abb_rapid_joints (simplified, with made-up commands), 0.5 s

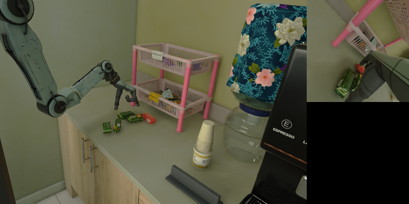R joints -3 11 103 -29 -86 21, 611 -67 78, -12 -23 -97, 89 -46 0, 83, tips 20 -13 147, 20 126 148, 8 52 90, -14 49 80. Torso joints 751. Base. Camera -292 -818 632, 77 49 -40, 56 -82 8
MoveAbsJ [-3.3,10.7,102.8,-29.0,-85.9,20.7], v10, fine, tool0;
g_MoveTo 82.5;
Set_thumb [19.7,-12.7,147.4];
Set_index [19.9,125.5,148.2];
Set_middle [8.2,52.3,89.9];
Set_ring [-13.5,48.5,80.1];
Set_torso [751.4];
Set_base [0.0,0.0,0.0];

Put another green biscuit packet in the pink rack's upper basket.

MoveAbsJ [-3.4,9.9,101.3,-29.1,-83.9,22.0], v40, fine, tool0;
g_MoveTo 82.3;
Set_thumb [19.7,-13.0,148.0];
Set_index [20.0,126.2,148.4];
Set_middle [8.2,52.3,89.4];
Set_ring [-13.5,48.4,79.5];
